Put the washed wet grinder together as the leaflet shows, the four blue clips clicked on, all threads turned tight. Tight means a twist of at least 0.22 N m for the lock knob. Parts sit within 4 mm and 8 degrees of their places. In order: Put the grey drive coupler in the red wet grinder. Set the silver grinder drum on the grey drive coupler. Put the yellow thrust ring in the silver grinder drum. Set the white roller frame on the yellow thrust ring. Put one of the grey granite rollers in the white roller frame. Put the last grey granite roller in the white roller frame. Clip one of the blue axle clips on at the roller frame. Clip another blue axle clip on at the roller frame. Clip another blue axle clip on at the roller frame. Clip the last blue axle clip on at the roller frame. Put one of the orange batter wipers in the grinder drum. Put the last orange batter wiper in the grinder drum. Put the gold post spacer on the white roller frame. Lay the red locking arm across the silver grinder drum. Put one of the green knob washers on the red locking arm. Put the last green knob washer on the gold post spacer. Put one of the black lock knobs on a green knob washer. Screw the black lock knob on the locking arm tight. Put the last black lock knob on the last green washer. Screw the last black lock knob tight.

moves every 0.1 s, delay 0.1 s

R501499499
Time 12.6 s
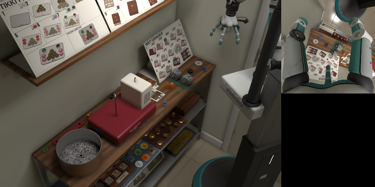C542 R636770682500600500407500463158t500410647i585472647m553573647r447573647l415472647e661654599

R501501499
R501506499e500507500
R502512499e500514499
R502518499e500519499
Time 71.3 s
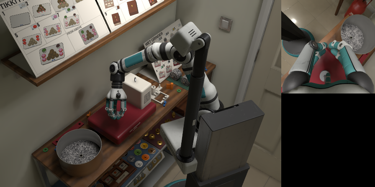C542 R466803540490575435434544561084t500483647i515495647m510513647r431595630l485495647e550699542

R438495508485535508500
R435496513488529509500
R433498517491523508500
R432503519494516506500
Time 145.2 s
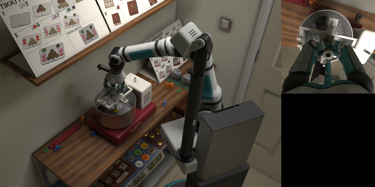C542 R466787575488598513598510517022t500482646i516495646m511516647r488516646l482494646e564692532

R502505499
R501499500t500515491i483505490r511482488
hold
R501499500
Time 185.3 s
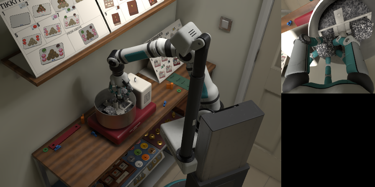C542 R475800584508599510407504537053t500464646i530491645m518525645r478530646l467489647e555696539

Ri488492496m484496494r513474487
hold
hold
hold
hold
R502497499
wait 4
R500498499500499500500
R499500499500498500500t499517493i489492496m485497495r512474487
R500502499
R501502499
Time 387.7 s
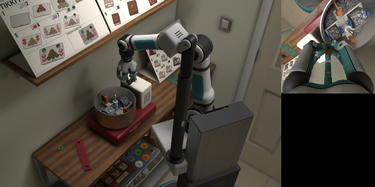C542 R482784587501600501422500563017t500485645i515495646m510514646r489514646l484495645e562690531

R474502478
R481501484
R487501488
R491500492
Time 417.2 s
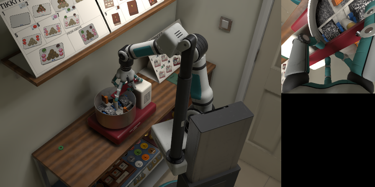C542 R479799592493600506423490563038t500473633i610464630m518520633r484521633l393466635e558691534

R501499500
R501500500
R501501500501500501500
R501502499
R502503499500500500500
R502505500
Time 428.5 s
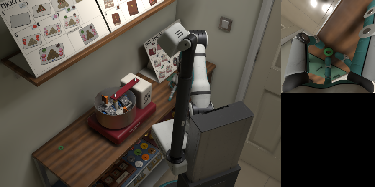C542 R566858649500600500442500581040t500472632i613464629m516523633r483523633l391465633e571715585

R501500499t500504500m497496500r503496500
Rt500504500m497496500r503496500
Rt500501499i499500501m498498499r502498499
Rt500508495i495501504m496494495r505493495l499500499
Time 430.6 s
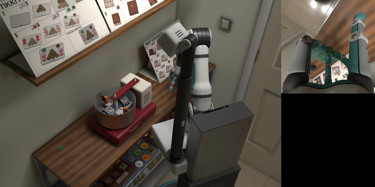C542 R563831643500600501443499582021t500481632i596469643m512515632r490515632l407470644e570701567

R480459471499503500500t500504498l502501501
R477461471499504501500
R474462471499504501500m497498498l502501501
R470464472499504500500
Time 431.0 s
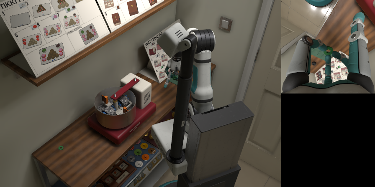C542 R553813631500600501448499585021t500481632i595469643m511515632r489515632l410471645e570693548

R467467473499504500500m498498498
R462471476499504501500
R458475480499505501500r502497498
R454479484499505501500t500503498
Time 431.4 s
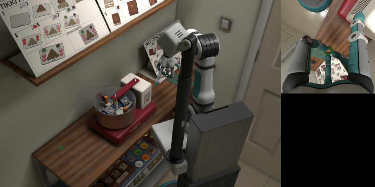C542 R539799619500600501453499588021t500481632i595469643m511515632r489515632l410471645e570690534

R451483486499504501500m498499499
R449488488499504501500r501497498
R449493489500505501500
R454497491500504501500
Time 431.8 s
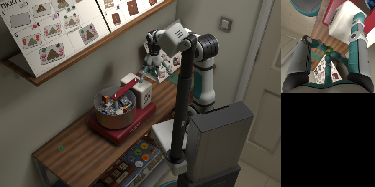C542 R517791613500600500459500591021t500481632i595469643m511515632r489515632l411471645e568690533

R461500492499503501500
R470502494l499500499
R478503496500501501500
R485502497
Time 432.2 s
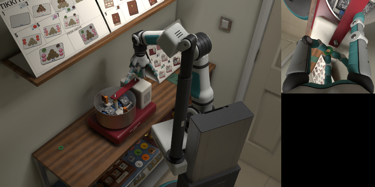C542 R499791609500600500464500593021t500481632i595469643m511516632r489515632l411471645e562691537

R491501498
R496501498
hold
hold
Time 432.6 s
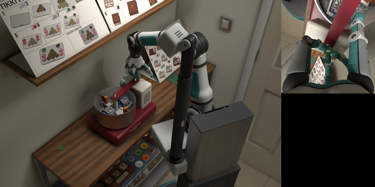C542 R494792609499600500464500593021t500481632i595469643m511516632r489515632l410471644e559692539

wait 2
Ri506498496m499498498l493497496
R501499499500501500500l488496492
Rl487495492
Rt500503497i506498496m499498499l488496491
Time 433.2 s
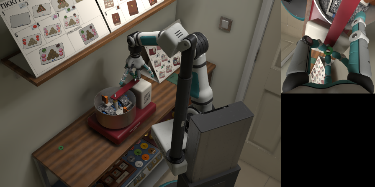C542 R494792609499600500464500593021t500481632i597469642m511515632r489515632l406470643e559692539

Ri505498496l489496491
Ri505498496
Rt500503498i505498496
Ri505498495
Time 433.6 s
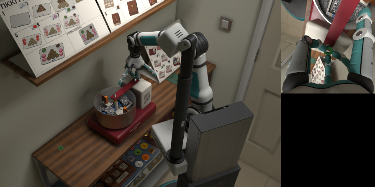C542 R494792608499600500465500594021t500481632i603467638m512515632r489514632l390464631e559692539

hold
hold
hold
R501500500
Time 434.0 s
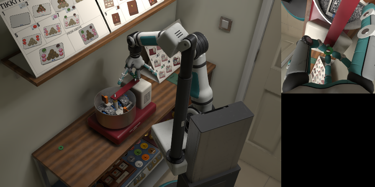C542 R494792608499600500465500594021t500481632i607465634m512515632r489514632l389464630e559692539

R501502500
R502503500
R502503499
R502503499
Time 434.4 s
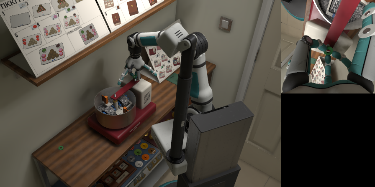C542 R494793609499600500465500594021t500481632i608465633m512515632r489514632l389464630e559692539

R501503499
R501504500
R501504500
R502503499
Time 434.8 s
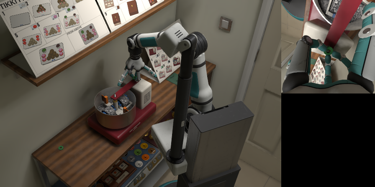C542 R494795609499600500465500594021t500481632i608465633m512515632r489514632l389464630e558692540

R502503499
R501503499
R501504500
R501504500
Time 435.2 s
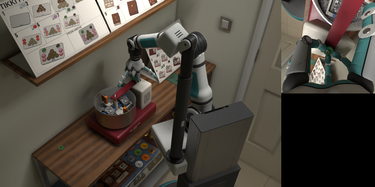C542 R494797609499600500465500594021t500481632i608465633m512515632r489514632l389464630e558693540

R502503499
R502503499
R501502499
hold
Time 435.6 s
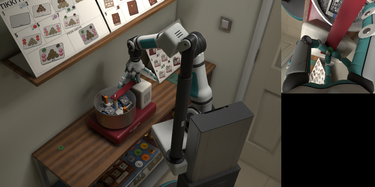C542 R494799609499600500465500594021t500481632i608465633m512515632r489514632l389464630e557693541

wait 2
Rt500502499i502500498m499499499r501499499
Rt500499500i500501500m500499500r500499500
Ri500500501m500501500r500501500
Rt500499500i499500501m501501500r499501500
Rt500499500m501502500r499502500
Rt500498500m501502500r498502500
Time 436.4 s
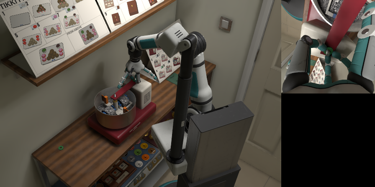C542 R494799608499600500465500594023t500480632i608465633m512516632r489515632l389464630e557693541

Rt500494500i503499498m503504500r497505500l499500500
Rt500492500i504499497m505507500r495508500
Rt500493501i504499497
hold
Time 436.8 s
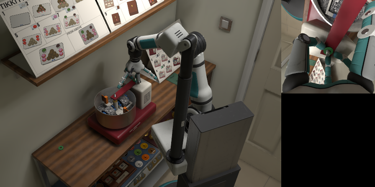C542 R494799608499600500465500594036t500474632i611464631m515521632r485521632l388463629e557693541

Rr499502501l499500500
hold
hold
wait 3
R502489500
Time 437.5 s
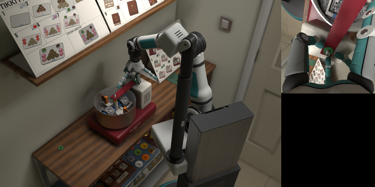C542 R494799609499600500465500594043t500471633i613464629m517524632r483524633l387463629e557693541

R502479500
R502472499
R500471497
R497478490
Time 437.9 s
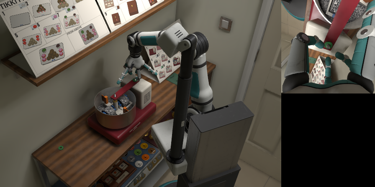C542 R494790608499600500465500594043t500471633i613464629m517524632r483524633l387463629e559692539

R493487481
R485494471
R477498463
R471501460
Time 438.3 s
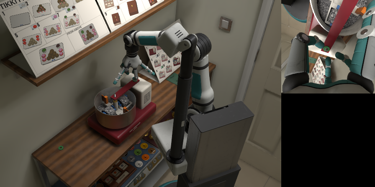C542 R489785599499600500465500594043t500471633i613464629m517524632r483524633l387463629e561691535

R468502459
R467504460
R467506461
R467507462
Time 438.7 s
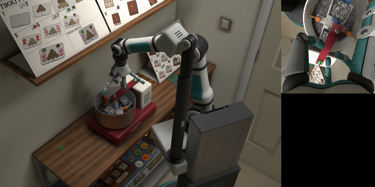C542 R474787581500600500465500594043t500471633i613464629m517524632r483524633l387463629e558691532

R467508462
R467509462
R466510463
R466512463
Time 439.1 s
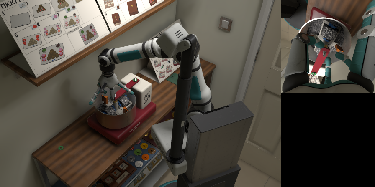C542 R459791564500600500465500594043t500471633i613464629m517524632r483524633l387463629e550693532

R466514464
R466516466
R465517467
R465520470500499500500
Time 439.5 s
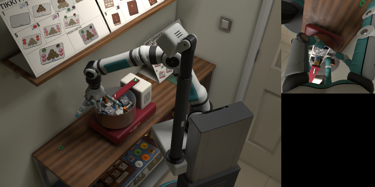C542 R445797550500600500465500594043t500471633i613464629m517524632r483524633l387463629e538697530

R465523473
R464527477
R464530481
R465533485
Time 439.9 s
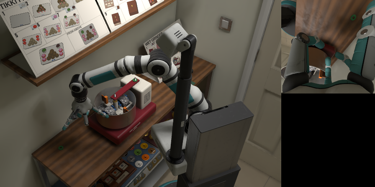C542 R426809537501600501464500593043t500471633i613464629m517524632r483524633l387463629e522706528

R466535488
R467536491
R467537493
R467537494
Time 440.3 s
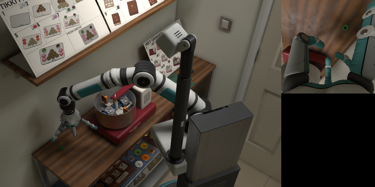C542 R411825532501600500464500593043t500471633i613464629m517524632r483524633l387463629e507721526

R468536495
R472532496
R477527498
R483520499
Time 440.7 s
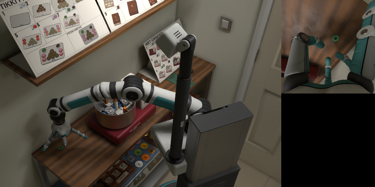C542 R398839530501600500464500593043t500471633i613464629m517524632r483524633l387463629e494741526

R488515499
R492510499
R495506499
R499502499
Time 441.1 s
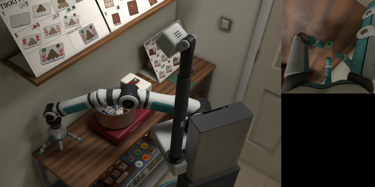C542 R391847529501600500464500593043t500471633i613464629m517524632r483524633l387463629e489754525

hold
hold
hold
R501499500
hold
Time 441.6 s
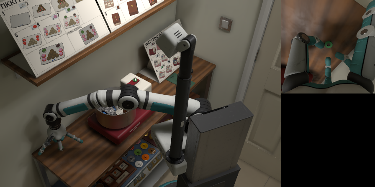C542 R391848529500600500464500593043t500471633i613464629m517524632r483524633l387463629e489755525

hold
hold
R501506500
R501514500
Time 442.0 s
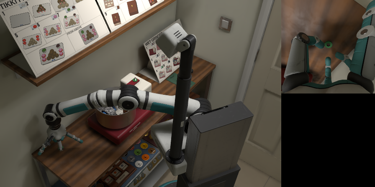C542 R391848529500600500464500593043t500471633i613464629m517524632r483524633l387463629e489755525

R501518500
R501516500
R502513500
R501508500
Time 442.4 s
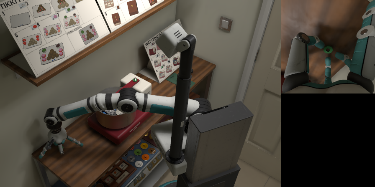C542 R391856529500600500464500593043t500471633i613464629m517524632r483524633l387463629e488760525

hold
R502500499
hold
hold
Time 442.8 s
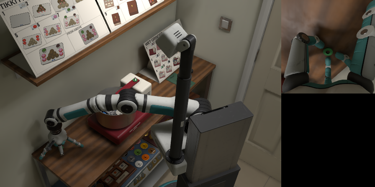C542 R390858529500600500464500593042t500471633i613464629m517524632r483524633l387463629e487762525

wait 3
Rt500504500m498498501r502497500
Rt500508500m496495501r504494500
Rt500505500m494492500r506492500
Rt500505500m497495500r503495500
Rt500504500m497495500r503496500
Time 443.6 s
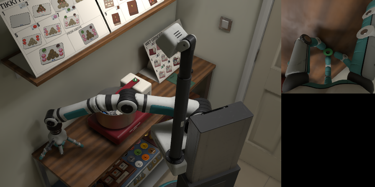C542 R390857529500600500464500593031t500477633i613464629m514520633r486519633l387463629e488762525

R502498500t500504500m498497500
Rt500502498i499500501m497497498r503496498l502501502
Ri498501502l503501503
Rt500503497i497501503m497496497r503496497l504501504
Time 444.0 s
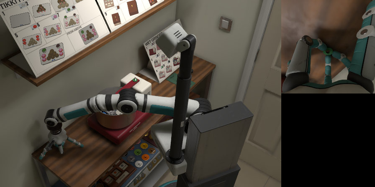C542 R391857529500600500464500593023t500480633i612464630m511516633r489516633l387464629e488761525

Ri497501503r502497498
Rt500504498i497501503r502497498l503501503
Rt500505498i496501503m498496498r502496498l503501503
Rt500505497i496501503r503496497l504501503
R502493500t500506497i496501503m498495497r503495497l504501503
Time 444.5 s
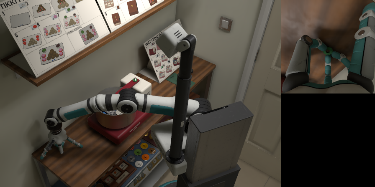C542 R391857529500600500464500593022t500480632i609465633m510515632r490514632l391465633e488761525

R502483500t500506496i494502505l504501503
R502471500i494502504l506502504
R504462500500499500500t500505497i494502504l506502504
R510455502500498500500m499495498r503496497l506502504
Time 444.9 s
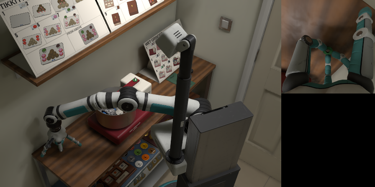C542 R391851529500600500464500593021t500480633i602467639m511515632r489514633l397467638e489757526

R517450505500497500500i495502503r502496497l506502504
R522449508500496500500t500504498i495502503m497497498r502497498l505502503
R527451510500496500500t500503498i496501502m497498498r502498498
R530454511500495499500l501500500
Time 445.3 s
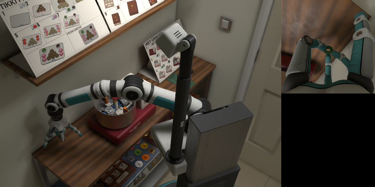C542 R395833531499600500461500592020t500481632i597469642m511514633r490513632l404469642e495738526

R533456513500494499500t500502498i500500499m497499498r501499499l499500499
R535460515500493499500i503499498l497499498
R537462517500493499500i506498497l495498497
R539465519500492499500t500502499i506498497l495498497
